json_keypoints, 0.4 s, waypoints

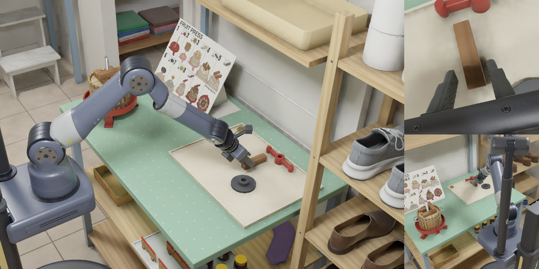R 689 -227 891, 61 -3 -79, -3 -100 2, 43. Base. Camera -313 -1351 2093, 47 66 -59, 82 -57 2
{"arm": {"points": [615.2, -223.1, 985.4, 689.9, -195.6, 890.3, 688.0, -258.6, 891.4]}, "base": [0.0, 0.0, 0.000]}

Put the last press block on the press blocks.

{"arm": {"points": [619.9, -223.7, 976.9, 695.5, -216.1, 883.3, 694.7, -239.1, 883.7]}, "base": [0.0, -0.1, 0.000]}
